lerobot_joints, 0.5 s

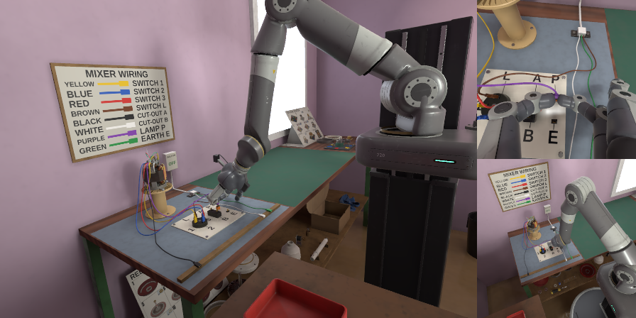R joints 62 46 -3 124 31 -32 95, 253 -549 41, 7 -62 -78, -99 -11 0, 3, tips 0 -14 159, 30 106 172, 0 12 160, -30 95 176. Torso joints 790. Base. Camera 865 135 424, -71 -66 -25, -67 74 -7
{"j1.pos": 62.4, "j2.pos": 45.9, "j3.pos": -2.9, "j4.pos": 123.6, "j5.pos": 30.6, "j6.pos": -32.5, "j7.pos": 94.6, "grip.pos": 2, "thumb_x.pos": 0.0, "thumb_y.pos": -14.3, "thumb_z.pos": 158.8, "index_x.pos": 30.3, "index_y.pos": 105.5, "index_z.pos": 171.9, "middle_x.pos": 0.0, "middle_y.pos": 11.6, "middle_z.pos": 160.3, "ring_x.pos": -30.3, "ring_y.pos": 94.7, "ring_z.pos": 176.4, "t1.pos": 789.9, "forward.pos": 0.0, "left.pos": 0.0, "turn_left.pos": 0.0}

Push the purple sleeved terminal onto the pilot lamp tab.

{"j1.pos": 57.3, "j2.pos": 45.0, "j3.pos": -13.2, "j4.pos": 111.2, "j5.pos": 24.7, "j6.pos": 9.8, "j7.pos": 79.6, "grip.pos": 0, "thumb_x.pos": 0.0, "thumb_y.pos": -6.4, "thumb_z.pos": 154.1, "index_x.pos": 30.3, "index_y.pos": 107.3, "index_z.pos": 170.4, "middle_x.pos": 0.0, "middle_y.pos": 0.1, "middle_z.pos": 153.3, "ring_x.pos": -30.3, "ring_y.pos": 94.6, "ring_z.pos": 176.5, "t1.pos": 789.7, "forward.pos": 0.1, "left.pos": -0.1, "turn_left.pos": 0.0}
